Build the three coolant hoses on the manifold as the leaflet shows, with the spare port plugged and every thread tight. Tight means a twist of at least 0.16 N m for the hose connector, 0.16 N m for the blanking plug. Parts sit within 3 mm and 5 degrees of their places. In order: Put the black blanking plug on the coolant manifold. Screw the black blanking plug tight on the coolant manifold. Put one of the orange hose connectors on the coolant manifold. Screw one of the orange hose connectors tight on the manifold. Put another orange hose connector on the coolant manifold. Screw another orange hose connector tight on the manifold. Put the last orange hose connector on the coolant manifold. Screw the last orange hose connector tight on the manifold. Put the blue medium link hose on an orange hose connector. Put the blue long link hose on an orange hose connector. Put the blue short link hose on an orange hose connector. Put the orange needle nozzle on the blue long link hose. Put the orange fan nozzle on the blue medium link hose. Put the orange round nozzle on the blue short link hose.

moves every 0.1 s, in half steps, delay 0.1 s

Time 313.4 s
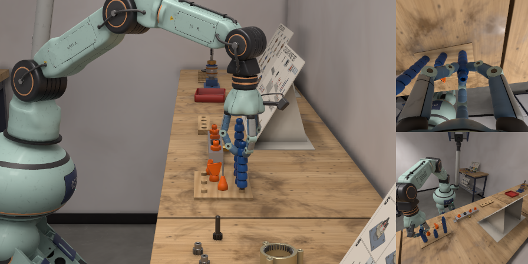C515 R527603619500600500434500425017t500485645i515509645m485509646e456531668

R488422516
R474418534
R457446561
R445480585
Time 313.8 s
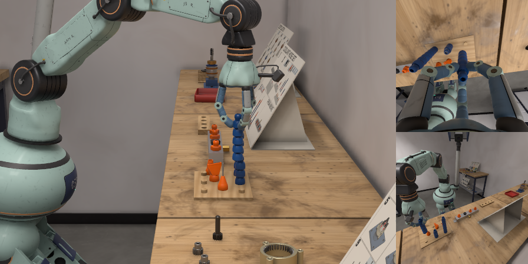C515 R522588627501600500434500425017t500485645i515509645m485509646e449519675

R449498600
R462504606
R472504607
R478504609
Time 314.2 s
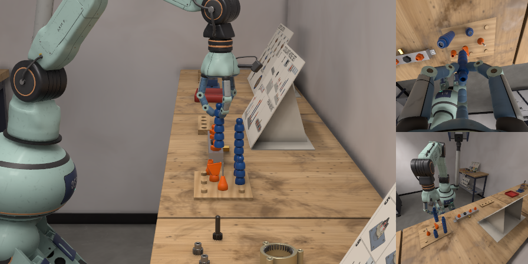C515 R513588650501600500434500425017t500485645i515509645m485509646e438504690

R481504611499498502500
R482504609
R484506610502500501500
R484506610
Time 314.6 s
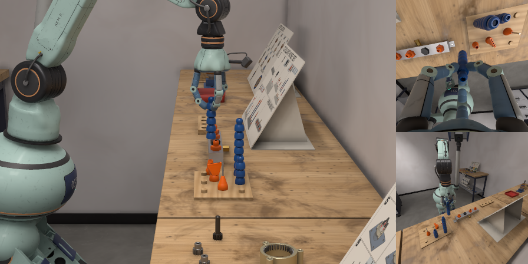C515 R509589675500600499435500424017t500485645i515509645m485509646e431498700

R482504609
R482504609
R484504610
R489506610
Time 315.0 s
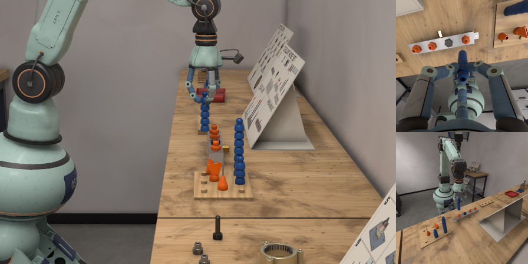C515 R505591699500600499435500424017t500485645i515509645m485509646e425495707

R496504609
R506504607
R518506600
R525506590
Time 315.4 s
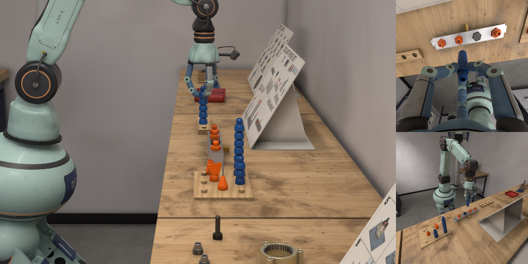C515 R507592723500600500435500424017t500485645i515509645m485509646e427496712

R524504570502500501500
R517502546
R509500522
R504498506500500500500
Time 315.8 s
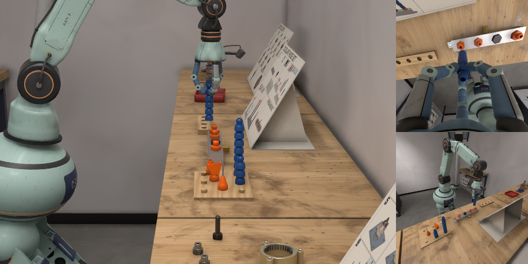C515 R510592734500600500435500424017t500485645i515509645m485509646e432499715

hold
hold
R507506499
R516512499502500501500
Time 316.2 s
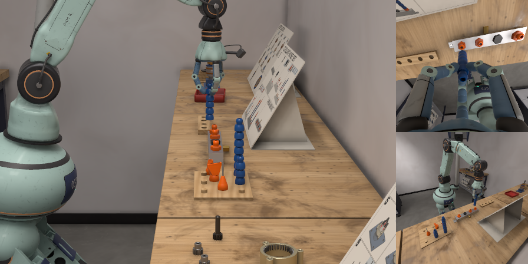C515 R511593734500600500435500424017t500485645i515509645m485509646e432499716

R519512498
R516512499
R509514500
R504514500
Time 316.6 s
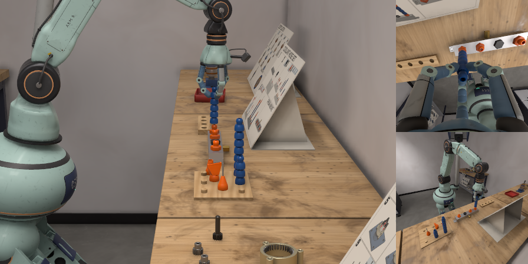C515 R514595734499600500435500424017t500485645i515509645m485509646e436501716

R500514500
R500516500
R500518500
R500518500
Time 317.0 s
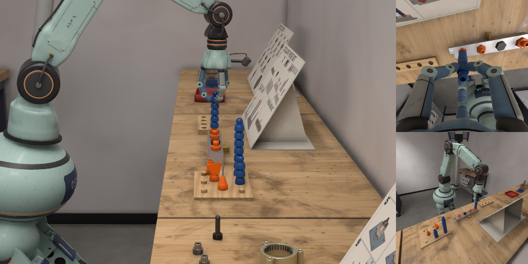C515 R515599734499600500435500424017t500486645i515509645m485509645e437502716

R498520499t500530479i462478465m538476464
R500528500
R500530500t500531478m538477465
R500532500
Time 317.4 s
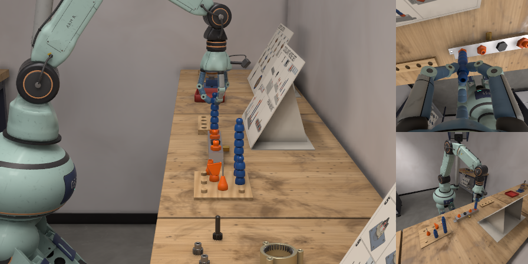C515 R514600734500600501435501424016t500486645i514509645m485509645e437502716

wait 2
R500522500
R500510500
R503500499
R503492499
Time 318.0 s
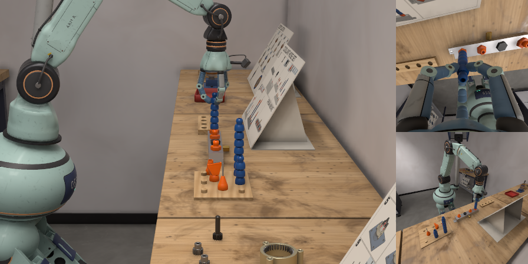C515 R514599734500600500435500424017t500486645i514509645m485509645e437502716

R502492501
R502492501
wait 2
Rt500517491i478487486m523486486
Rt500499500i499500500m501500500
Rt500498500i501501500m499501500
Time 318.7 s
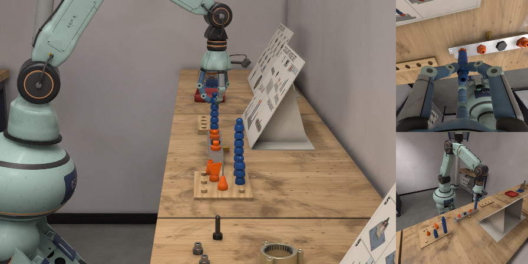C515 R514599734499600500435500424018t500485645i515510646m485510646e437502716

Rt500496499i503502499m497502499
Rt500490500i508504499m493504499
Rt500489501i510504500m492504499
Ri507503501m493503500
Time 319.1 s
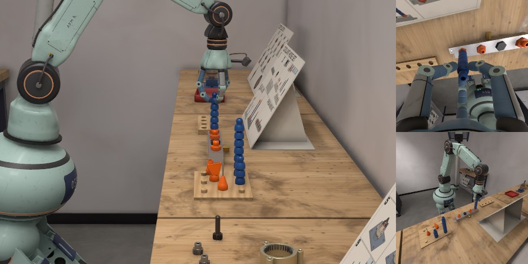C515 R515598734499600500435500424031t500477645i520513645m479513646e437502716

Rt500496501i503501501m497501501
hold
hold
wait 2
R500492500
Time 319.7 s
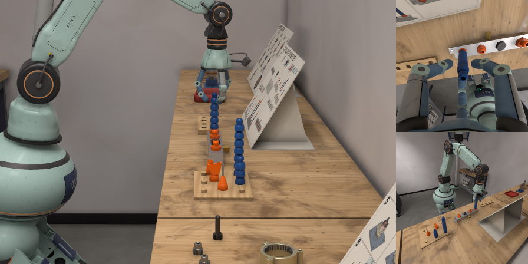C515 R514598734499600500435500424042t500472646i525515646m475515647e437502716

R500478500
R502464492
R504454478
R509456449499500497500
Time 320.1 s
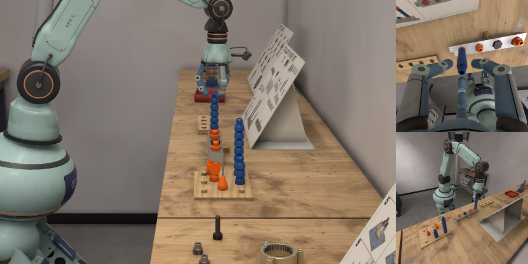C515 R515592733499600500435500424042t500472646i525515646m475515647e435501716

R514472416
R517484392500500500500
R519492384
R520496385
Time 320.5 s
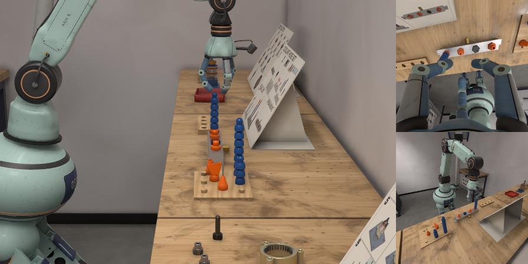C515 R518586710500600501435501424042t500472646i525515646m475515647e435500709

R520498385
R520500385
R519500384
R519498384
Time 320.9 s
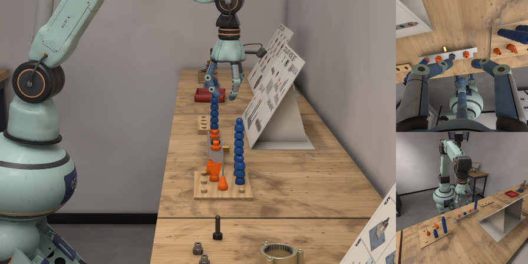C515 R522586685500600501435501424042t500472646i525515646m475515647e440503701

R519498383
R519500387
R519502393
R514510416
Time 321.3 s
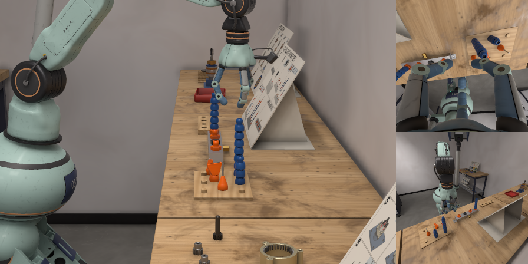C515 R526586662500600500435500424042t500472646i525515646m475515647e445508693

R509520444
R504518473
R502508492
hold
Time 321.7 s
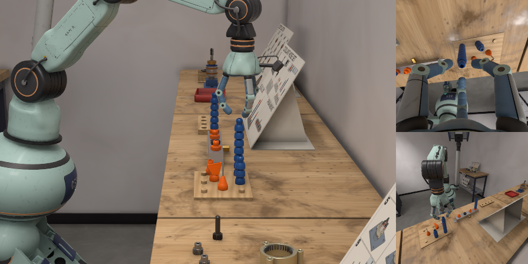C515 R528589652500600500435500424042t500472646i525515646m475515647e449514687

hold
R499524502
R499544502
R502546501
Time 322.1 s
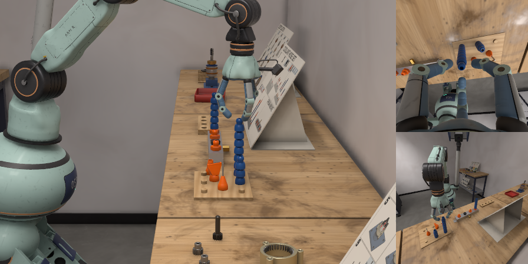C515 R527594652500600500435500424042t500472647i525515646m475515647e450514687

R499540502
R499524502
hold
hold
